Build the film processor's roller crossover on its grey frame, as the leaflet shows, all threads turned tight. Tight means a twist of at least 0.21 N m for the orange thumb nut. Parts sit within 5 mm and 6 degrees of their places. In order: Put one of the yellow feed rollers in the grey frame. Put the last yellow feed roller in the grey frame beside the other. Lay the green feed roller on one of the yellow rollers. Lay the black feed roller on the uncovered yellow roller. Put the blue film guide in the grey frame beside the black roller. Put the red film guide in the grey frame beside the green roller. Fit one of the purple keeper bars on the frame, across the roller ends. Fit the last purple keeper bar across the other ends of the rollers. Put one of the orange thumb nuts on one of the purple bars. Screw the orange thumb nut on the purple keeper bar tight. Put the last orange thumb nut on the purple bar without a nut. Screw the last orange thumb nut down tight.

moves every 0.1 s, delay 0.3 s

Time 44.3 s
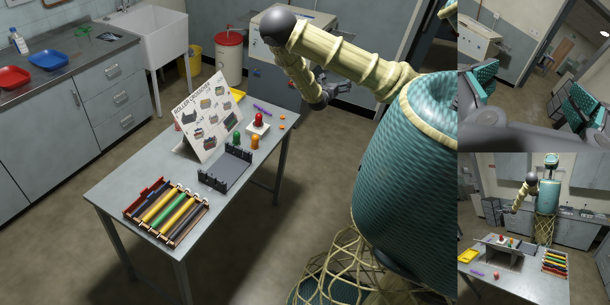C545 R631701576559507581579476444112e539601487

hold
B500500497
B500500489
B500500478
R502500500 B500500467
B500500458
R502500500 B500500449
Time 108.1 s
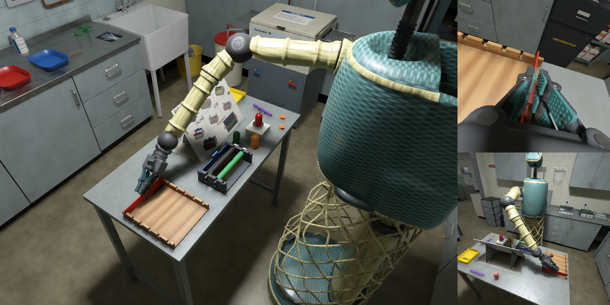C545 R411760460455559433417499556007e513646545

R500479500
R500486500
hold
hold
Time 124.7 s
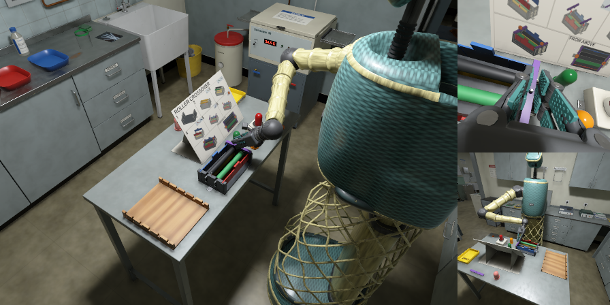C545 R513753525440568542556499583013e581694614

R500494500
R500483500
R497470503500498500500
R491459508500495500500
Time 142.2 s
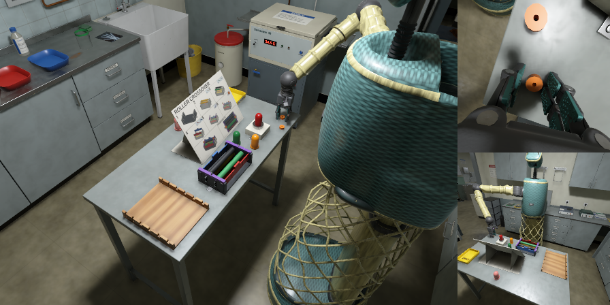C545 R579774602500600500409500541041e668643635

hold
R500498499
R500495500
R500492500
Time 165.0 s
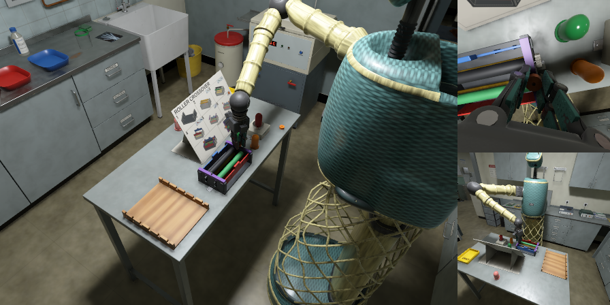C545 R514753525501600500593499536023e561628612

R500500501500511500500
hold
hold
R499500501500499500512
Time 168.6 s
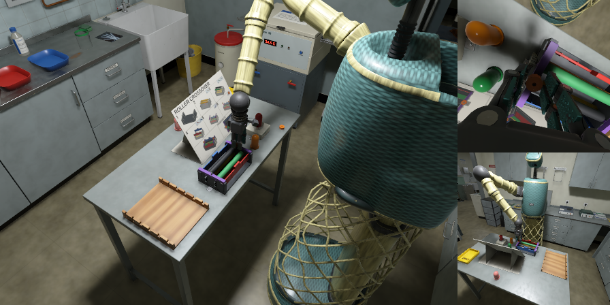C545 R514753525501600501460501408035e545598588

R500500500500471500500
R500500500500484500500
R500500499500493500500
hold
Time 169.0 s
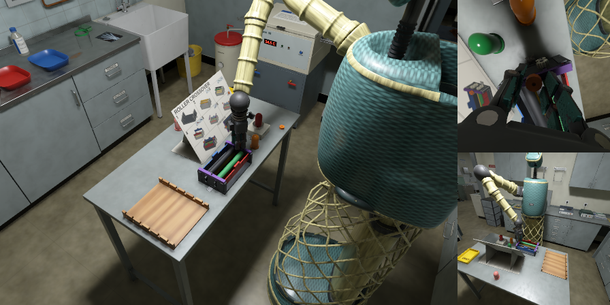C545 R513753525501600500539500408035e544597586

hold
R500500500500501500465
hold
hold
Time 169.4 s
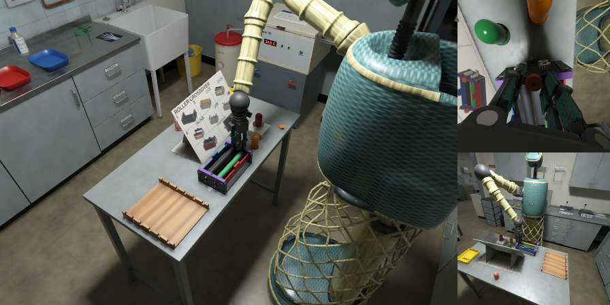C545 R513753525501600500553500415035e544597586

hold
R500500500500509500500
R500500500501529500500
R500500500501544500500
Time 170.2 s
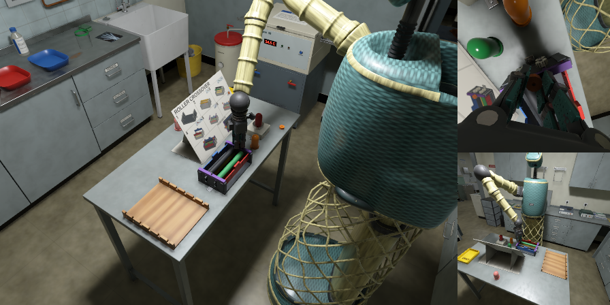C545 R513753525501600500516500401023e544598587

R500500500501551499500
R500500500501551499500
R500500500501552499500
R500500500500552499500
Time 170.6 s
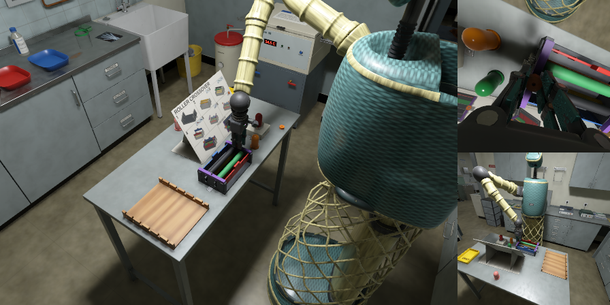C545 R514753525500600500443500418023e546600590

R500500500500552499500e504508508
R500500500501552499500
R500500500501551499500
R500500500500552499500e505509509
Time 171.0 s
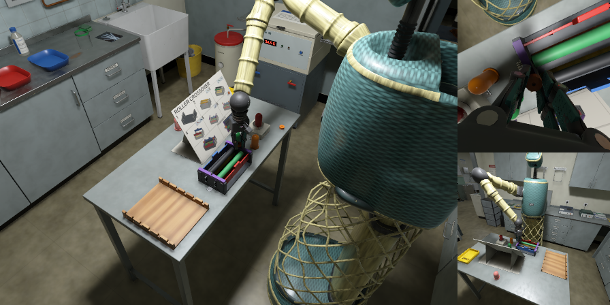C545 R514753525500600500402500481023e547602593

R500500500500552499500
R500500500500551499500
R500500500500551499500
R500500500500551499500e506510510
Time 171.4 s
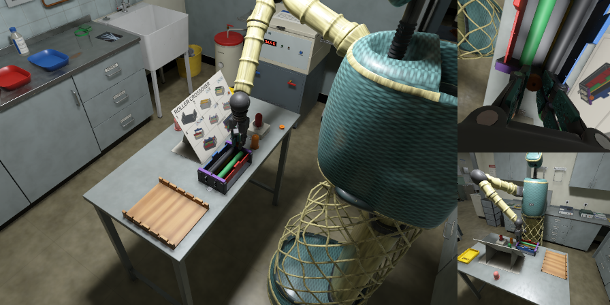C545 R514753525500600501418500557023e549606596

R500500500500552500500
R500500500500552500500
R500500500500551500500
R500500500500551500500
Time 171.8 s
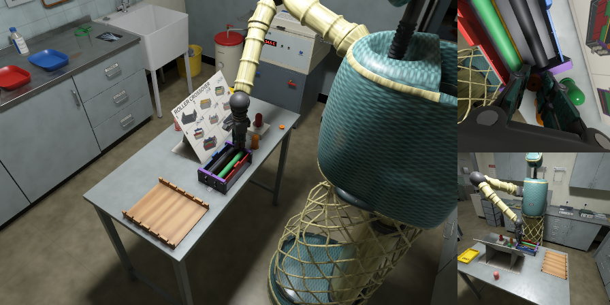C545 R514753525501600501482500598023e551610599

R500500500500552499500
R500500500500552499500
R500500500500551499500e505511507
R500500500501551499500
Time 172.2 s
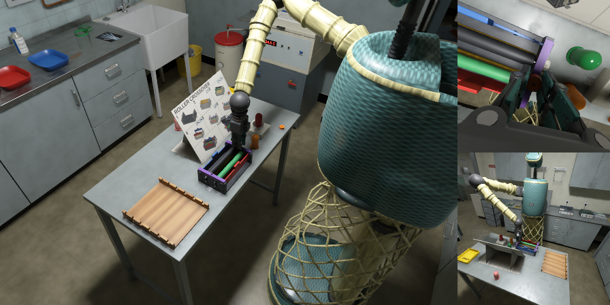C545 R514753525501600500557499582023e553614603

R500500500501550499500
R500500500500538499500
R500500501500523499500e504507505
R500500501500511499500
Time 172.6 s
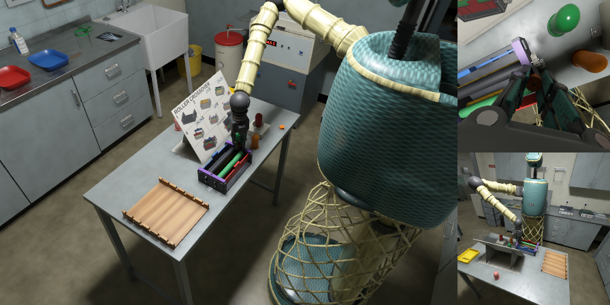C545 R514753525501600500598499517023e555618606

hold
hold
R500500500500500499512
hold
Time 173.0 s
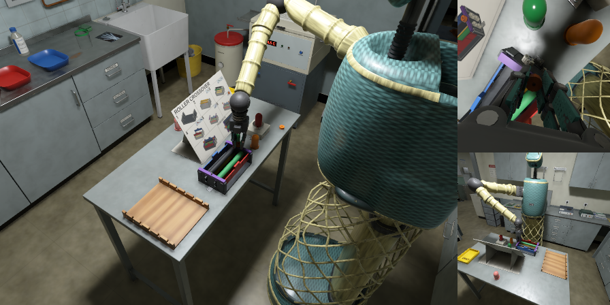C545 R514753525500600500597500477023e557621608

hold
hold
R500499499500497500500
R500499499500480500500
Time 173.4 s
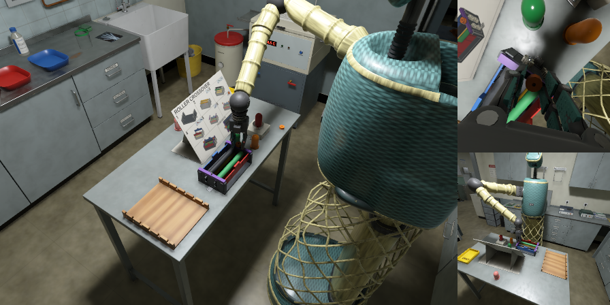C545 R514753525501600500597499476035e557621608

R500500499500460500500
R500500499500450500500e482468475
R500500500500449501500e477454464
R499499499500449501500
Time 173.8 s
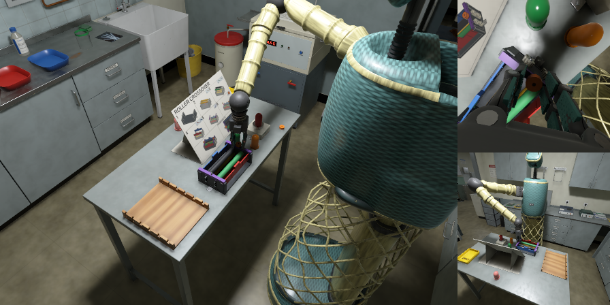C545 R514753525501600500599499489035e556620607

R500499499500449500500
R501499502500448500500
R501500502500448500500
R500500499500449500500
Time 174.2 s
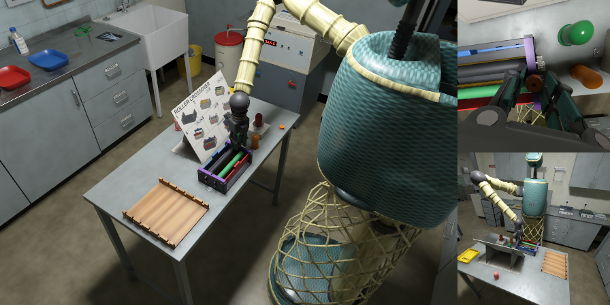C545 R513753524501600500579499561035e549607596

R499500498500449500500
R500500498500449500500
R500500500500449500500
R500499501500449500500
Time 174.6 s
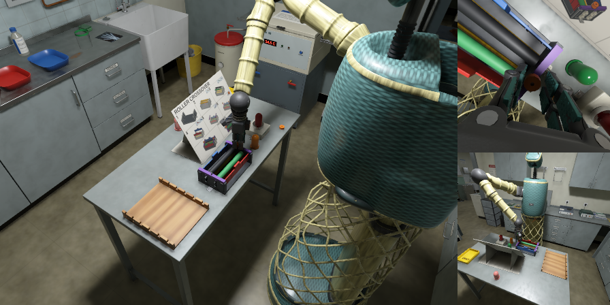C545 R514753525501600501512499599035e547603593

R500499500500448500500
R500500499500448500500
R500500499500448500500
R500500500499449500500
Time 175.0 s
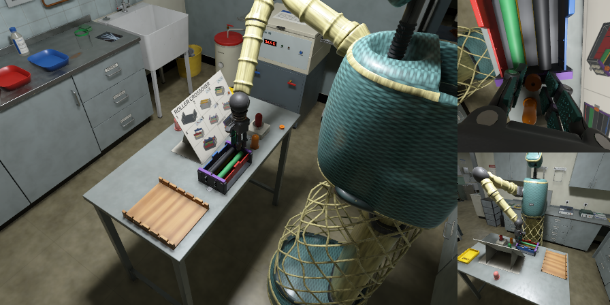C545 R513753525501600501438500579035e545600589

R500500500499449500500
R500500500500449500500
R500499499500448500500
R500499499500449500500
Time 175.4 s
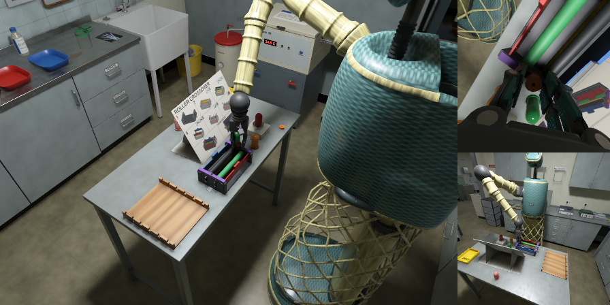C545 R513753525501600500401500511035e544597586

R500500500500450500500
R501500500500450500500
R500500500500450500500
R500500500500451500500
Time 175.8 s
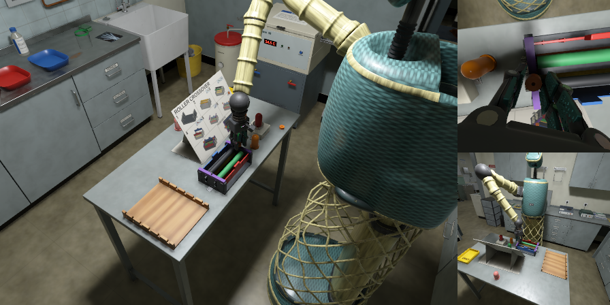C545 R513753525501600500422501438035e543595584

R500500500500451500500
R500499499500451500500
R500499499499456500500
R500500500499469500500
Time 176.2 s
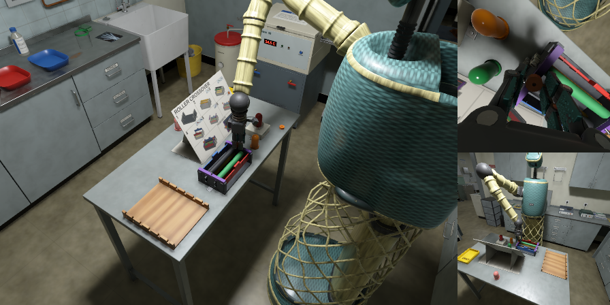C545 R513753525501600501486501401035e542594581

R500500500500482500500
hold
hold
R500500500500500500465
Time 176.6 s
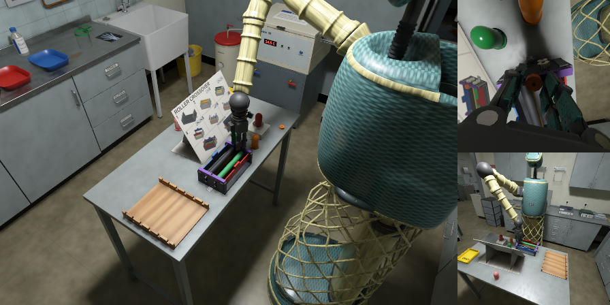C545 R513753525501600500547500412035e542593580

hold
hold
R500500500
R500500500500502500500
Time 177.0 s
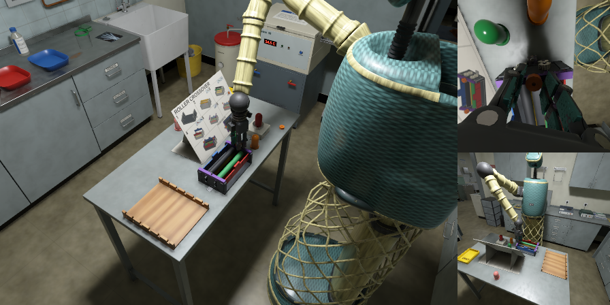C545 R513753525501600500553500415034e541593580

R500500500500517500500
R500500500500536500500
R500500500501547500500
R500500500501550500500
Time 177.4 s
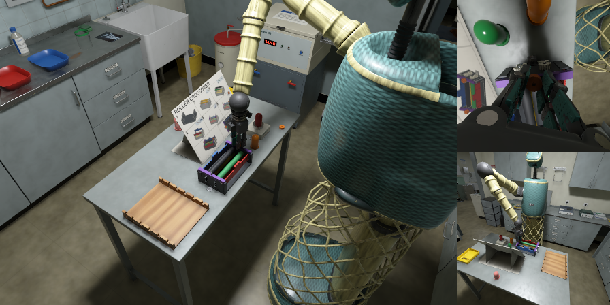C545 R513753525501600500552500414023e541593580

R500500500501551500500
R500500500501551500500
R500500500501552500500
R500500500501552499500
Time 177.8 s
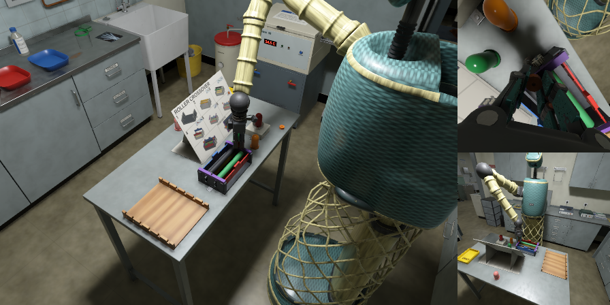C545 R513753525501600500490500401023e542594582

R500500500501551499500
R500500500501551499500
R500500500501551499500
R500500500501551499500
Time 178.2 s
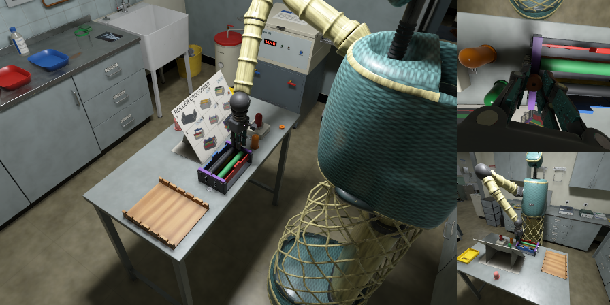C545 R513753525500600500422500437023e543596584

R500500500501552499500
R500500500500552499500
R500500500500551499500
R500500500500551499500
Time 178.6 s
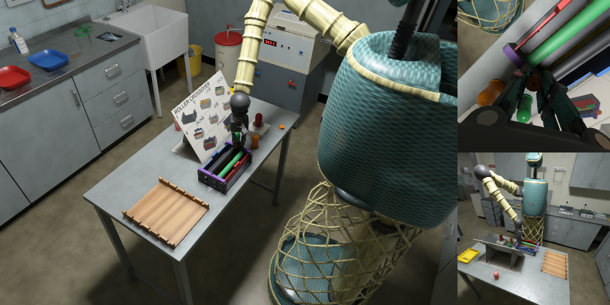C545 R514753525500600501400500510023e544597586

R500500500500551499500
R500500500500552499500
R500500500500552499500
R500500500500551499500
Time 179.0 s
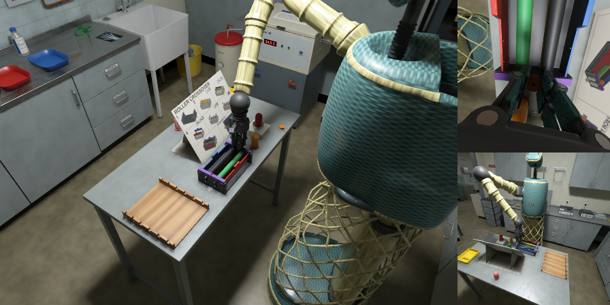C545 R514753525500600501436500577023e545600589

R500500500500551500500e505509510
R500500500500552500500
R500500500500551500500
R500500500500551500500
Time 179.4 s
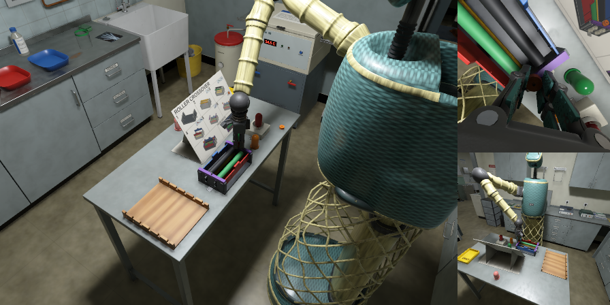C545 R514753525501600501510499600023e546602592

R500500500500552499500
R500500500500551499500
R500500500500540499500
R500500500501527500500
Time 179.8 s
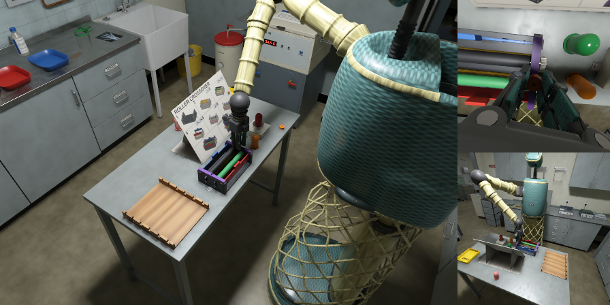C545 R514753525501600500577499563023e549606596

R500500500501514500500
R500500500500506500500
hold
hold
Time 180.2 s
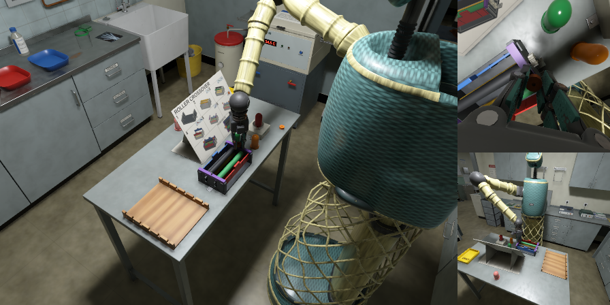C545 R514753525501600500600499510023e550609598

R500500500500512500500
R500500500500521500500
R500500500500516500500
hold
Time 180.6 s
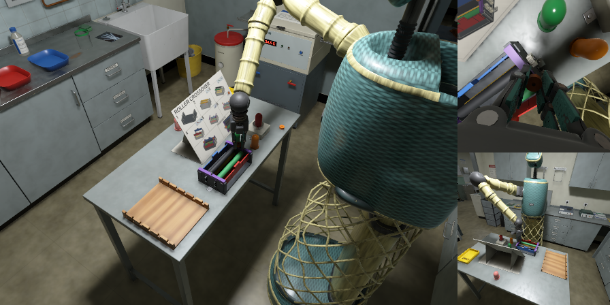C545 R514753525501600500600499505023e550609598

hold
R500500500500502500513
hold
hold
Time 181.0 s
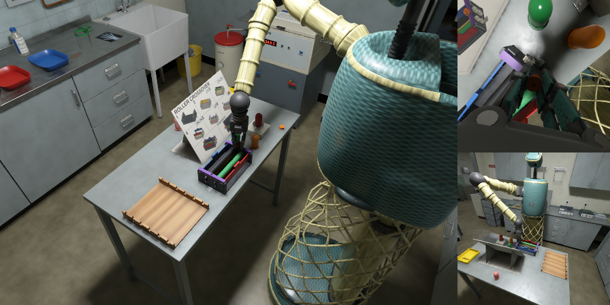C545 R514753525501600500599499486023e551610599

hold
R500498500
R500488500
R502477501501498500500
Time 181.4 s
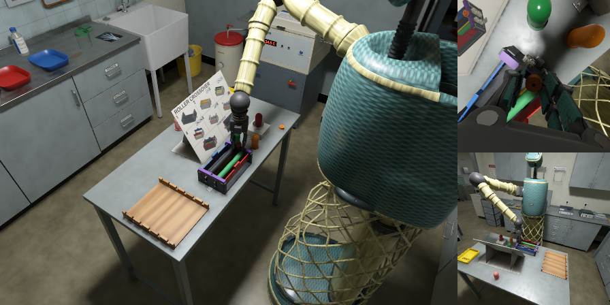C545 R514753525501600500599499485036e551610600

R507470506501492500500
R513469511500486500500
R517476515500482500500
R518485517500481499500
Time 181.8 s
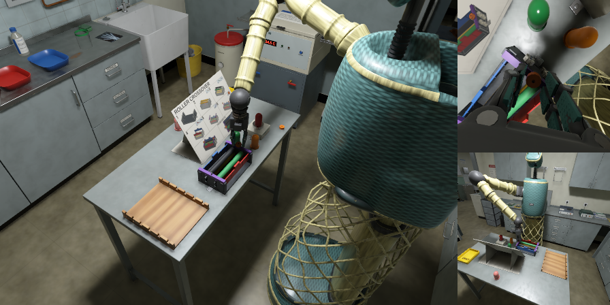C545 R514748525501600500599500486036e553606600

R517491516500481499500
R517493516500481500500
R518495517500481500500
R518496516500481500500
